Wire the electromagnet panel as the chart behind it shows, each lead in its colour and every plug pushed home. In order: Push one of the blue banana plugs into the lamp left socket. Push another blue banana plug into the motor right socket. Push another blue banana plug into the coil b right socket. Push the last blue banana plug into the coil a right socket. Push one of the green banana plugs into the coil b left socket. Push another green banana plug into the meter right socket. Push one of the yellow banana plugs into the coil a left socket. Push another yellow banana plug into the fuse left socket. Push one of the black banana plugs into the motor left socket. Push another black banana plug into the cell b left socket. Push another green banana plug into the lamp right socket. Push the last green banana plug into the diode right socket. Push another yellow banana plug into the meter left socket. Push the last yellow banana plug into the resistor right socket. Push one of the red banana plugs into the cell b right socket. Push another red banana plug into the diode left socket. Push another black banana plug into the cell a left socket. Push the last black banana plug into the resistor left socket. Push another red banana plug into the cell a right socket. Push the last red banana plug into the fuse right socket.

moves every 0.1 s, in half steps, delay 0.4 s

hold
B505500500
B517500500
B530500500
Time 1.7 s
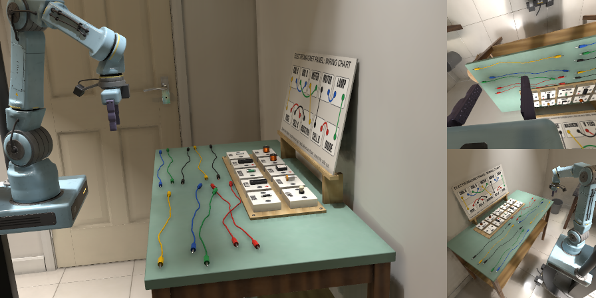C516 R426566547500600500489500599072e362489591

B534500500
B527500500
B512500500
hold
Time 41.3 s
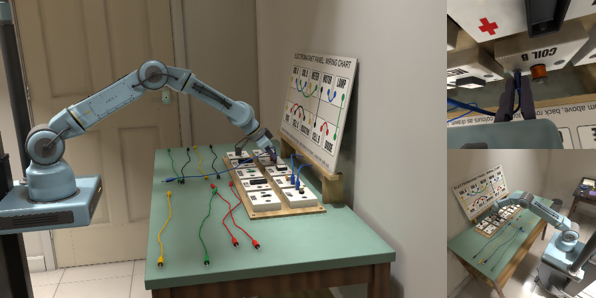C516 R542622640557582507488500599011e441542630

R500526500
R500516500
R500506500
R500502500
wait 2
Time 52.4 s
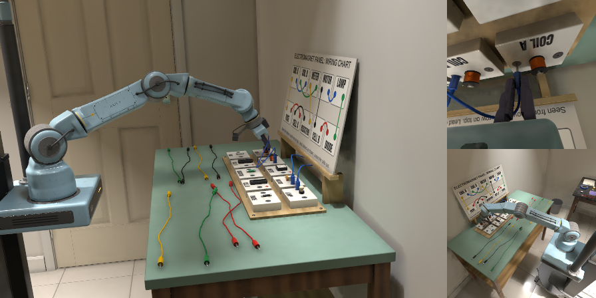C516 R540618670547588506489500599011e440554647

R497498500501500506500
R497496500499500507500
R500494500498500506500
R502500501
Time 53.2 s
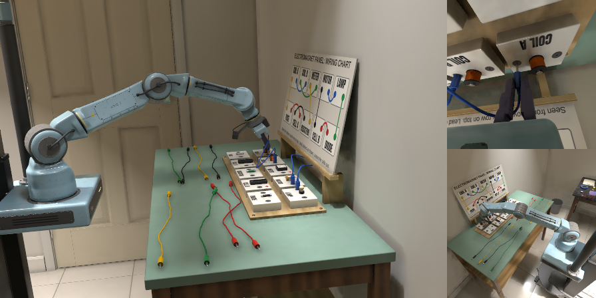C516 R540618670544590505489500599011e440555647

R500512500
hold
hold
hold
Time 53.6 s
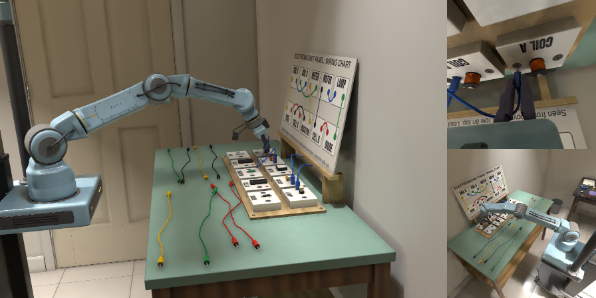C516 R539619671544590505489500599011e440556647

R500516500
R500526500
R500534500
R500538500
R500542500
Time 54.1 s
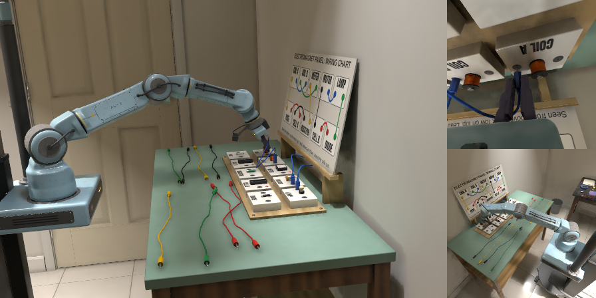C516 R539620671544590505489500599011e440556647

hold
hold
R500536500
R500526500
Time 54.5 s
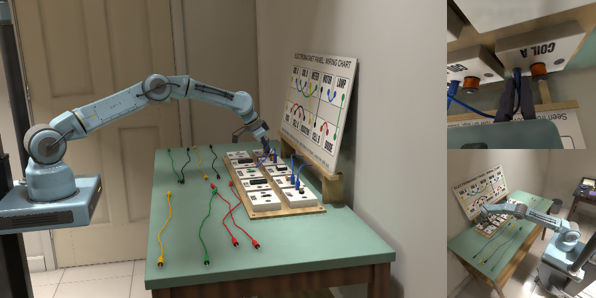C516 R539621671546589505488501599011e440556647

R500516500
R500512500
hold
hold
R500512500502500504510
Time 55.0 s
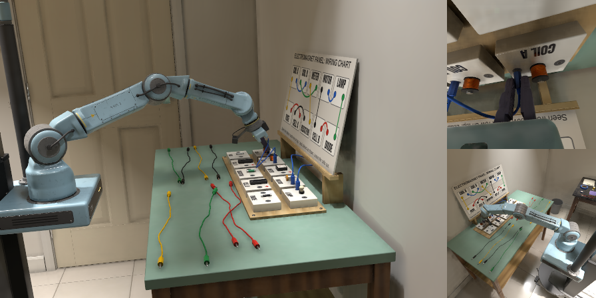C516 R539621671546589505488501599011e440556648

R500512500502500504504
R501508498500500503500
hold
hold
hold
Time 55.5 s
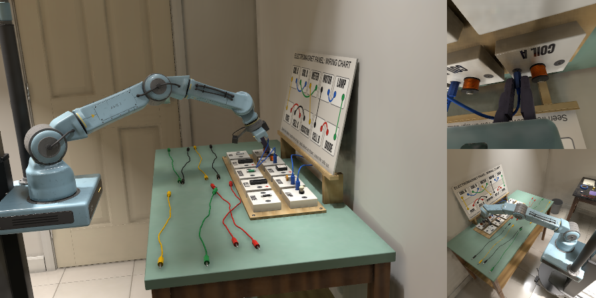C516 R539622671545589505489500599014e440556647

R497496500
R494492501
R494490501
R498494499
hold
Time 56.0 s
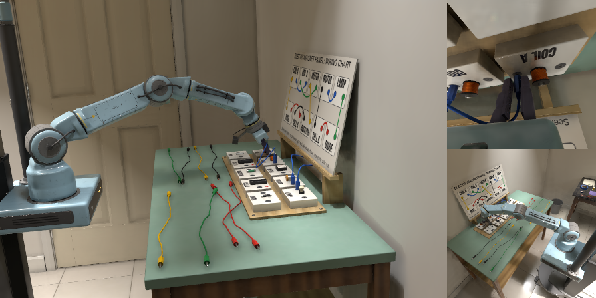C516 R539623671544590505489500599015e441557647

hold
R500502500500500500485
hold
hold
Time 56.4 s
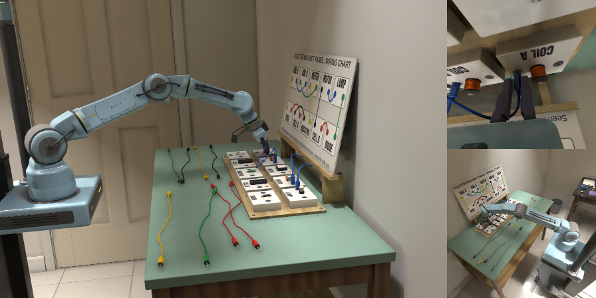C516 R539621671544590505489500599015e440555647

hold
hold
hold
hold
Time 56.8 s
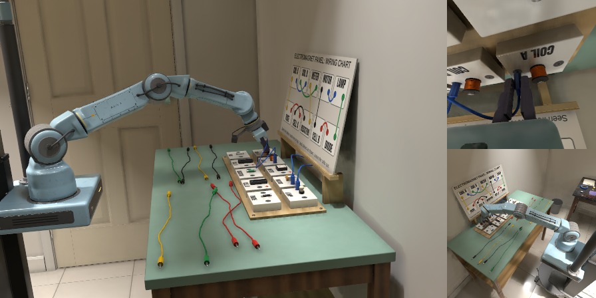C516 R539622671544590505489500599012e440556647

hold
hold
hold
R500508500
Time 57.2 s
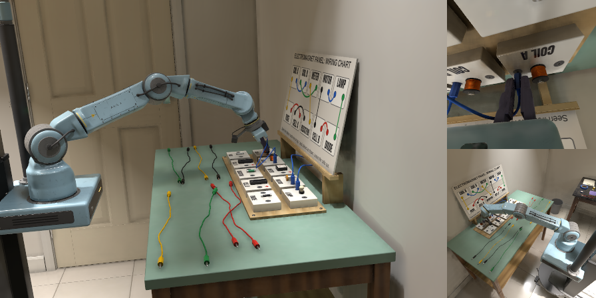C516 R539622670544590505489500599011e440555647

R500514500
R500524500
R500534500
R500534500
R500526500
R500528500
R500526500
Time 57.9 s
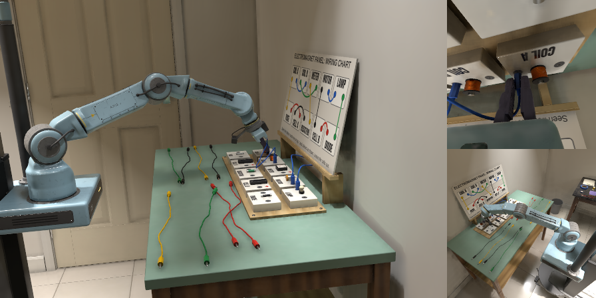C516 R539622670545589505488500599011e440556647

R500516500
R500506500
hold
R500504500
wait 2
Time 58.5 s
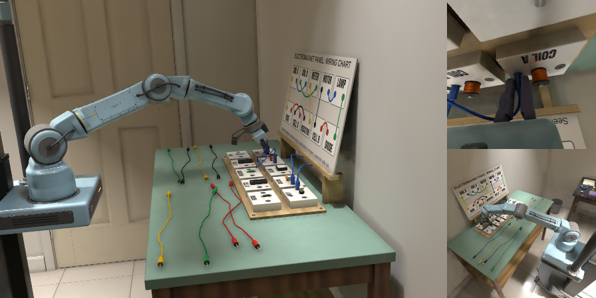C516 R539623671545589505488500599011e440556647

R500504500500500500510
R500504500500500500505
hold
hold
hold
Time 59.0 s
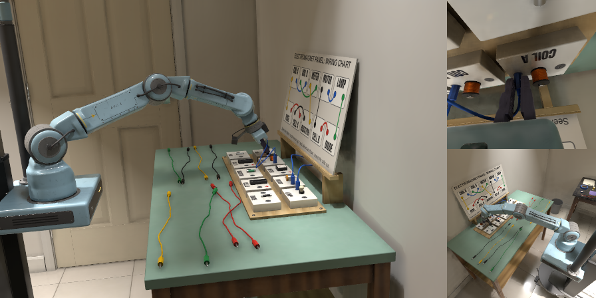C516 R539623671544590505489500599011e440556647

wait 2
R492484501500500503500
R482468501499500504500
R467454499499500514500
R457454496498500524500
R448456491497508529500
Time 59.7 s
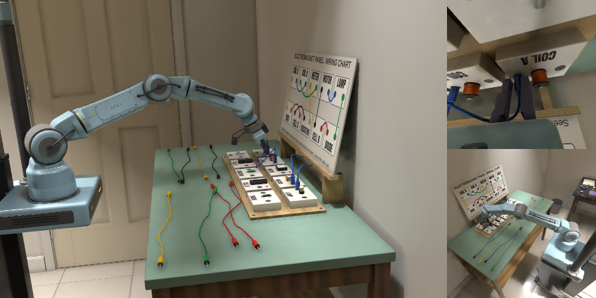C516 R539624671544590505488500599016e440556647

R445460492497516529505
R448466497499522530500
R454470496499526527500
R458476502501528524500
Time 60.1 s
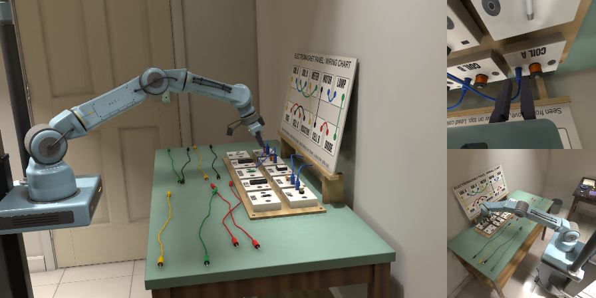C516 R532615670535594504489500599016e438550647

R459478506503530525500
R461482507503530525500
R462486513504528524500
R461486520507528523500
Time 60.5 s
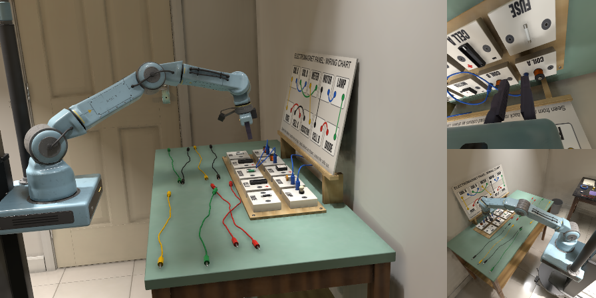C516 R521607669516599499504500600021e436546647

R461490523508528522500
R459496526508528522500
R455496533510530523500
R457500540511530522500
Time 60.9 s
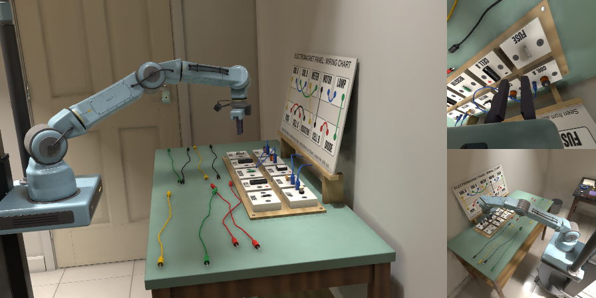C516 R513603670498600500526500597021e436546647

R456502544512528520500
R456506552513528518500
R459510557515528520500
R458514564516528518500e484496523
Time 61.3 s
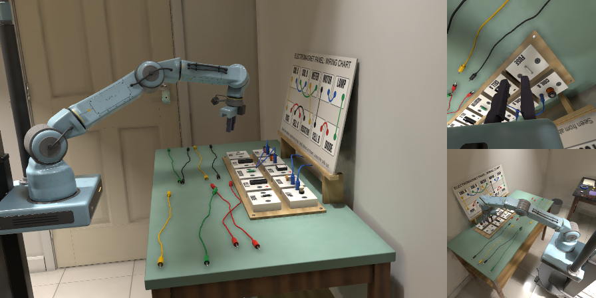C516 R504602676483598509546500589021e435545648

R456516567515528517500
R448518571516528515500
R441522570519530515500
R428524570520530514500
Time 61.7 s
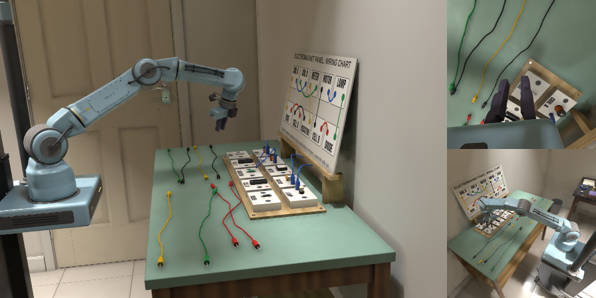C516 R494603687473593523564500577021e432543650

R421526570518528512500
R420528564517526511500
R420528561518526509500e453474529
R418530563521528509500
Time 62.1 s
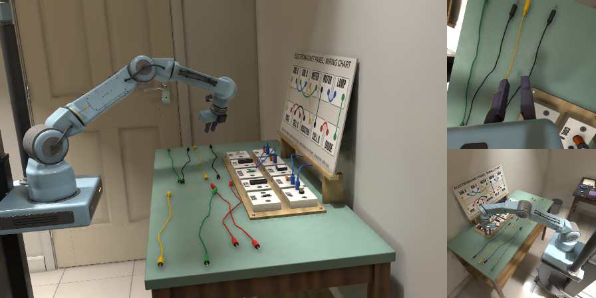C516 R483607702469586541579500561021e426539656

R418532563521528509500
R425532558519528508500
R430532554521528506500
R441532545519524505500
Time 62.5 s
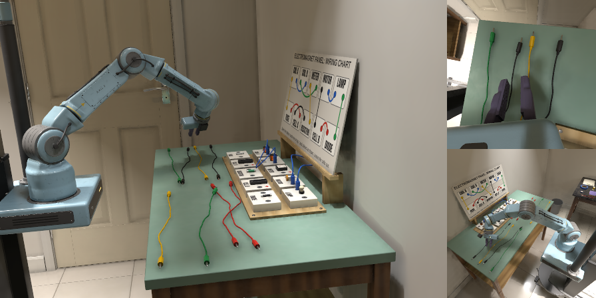C516 R466613716472576558590500543021e415532662

R451530535516520503500
R465526528510514500500
R474522520506508499500
R486516511
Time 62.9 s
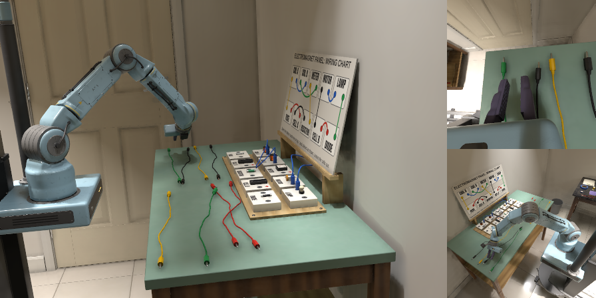C516 R450620729482564574597500523021e407529666

R493512505
hold
hold
hold
